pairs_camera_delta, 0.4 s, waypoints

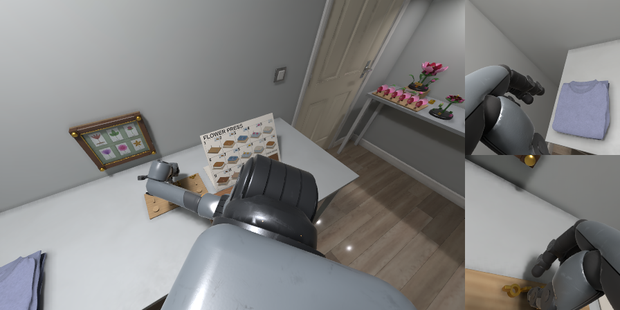R -307 124 893, 1 71 71, -10 -70 70, 4, tips 17 31 123, 25 61 125, 6 44 75, -13 40 67. L -475 193 80, 0 71 70, 94 24 -25, 96, tips 17 13 122, 29 -106 123, 6 -107 125, -18 -107 121. Base. Head -70 45. Camera 771, 0 -71 -70

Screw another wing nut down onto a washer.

R: position x=+1 y=+20 z=+19 rotation rx=-0.1 ry=-0.3 rz=-0.4 grip=+1 thumb thumb_x=+0 thumb_y=+1 thumb_z=+0 index index_x=+0 index_y=+0 index_z=+0 middle middle_x=+0 middle_y=+0 middle_z=+0 ring ring_x=+0 ring_y=+0 ring_z=+0 | L: position x=+0 y=+0 z=+0 | base forward=+0 left=+0 turn_left=+0.0 | head pan=+0.1 tilt=+0.0
